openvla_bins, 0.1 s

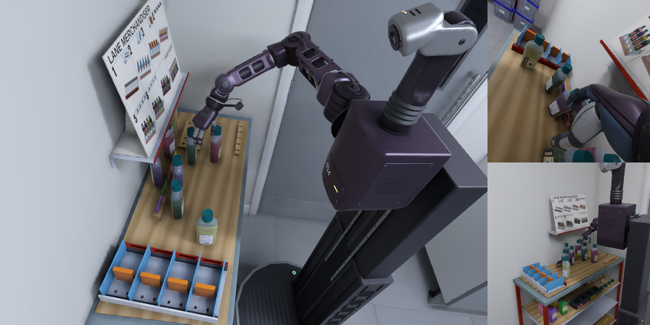R -134 -86 1071, -12 67 73, -61 53 -59, 56, tips 12 5 104, 20 74 105, 6 73 105, -8 33 56, -18 32 50. Base. Camera 954, 12 -67 -73

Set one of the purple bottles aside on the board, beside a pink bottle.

121 138 117 128 131 131 179 128 128 128 128 128 128 128 128 128 128 128 128 128 128 128 128 128 128
